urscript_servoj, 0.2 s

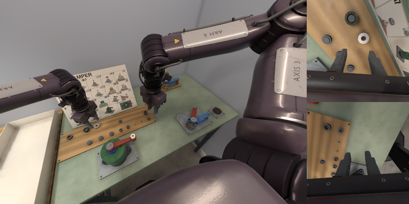R joints 136 41 -122 120 -73 29 53, 415 -172 186, 0 0 -100, -94 -35 0, 29. L joints 109 21 -120 82 -70 21 24, 554 128 78, 0 0 -100, 81 -59 0, 45. Torso joints 728. Base. Camera 129 -36 571, 62 -30 -73, -44 -90 0
servoj([2.3728, 0.7106, -2.1348, 2.0954, -1.2780, 0.5023, 0.9281]) # right
rq_move(187) # right
servoj([1.9074, 0.3681, -2.1010, 1.4239, -1.2148, 0.3668, 0.4116]) # left
rq_move(150) # left
set_torso([0.728])
set_base([0.000, 0.000, 0.0000])

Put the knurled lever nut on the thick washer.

servoj([2.3734, 0.7118, -2.1344, 2.0971, -1.2783, 0.5026, 0.9289]) # right
servoj([1.8406, 0.3474, -2.0938, 1.3219, -1.2067, 0.3439, 0.5299]) # left
set_base([0.000, 0.000, -0.0002])
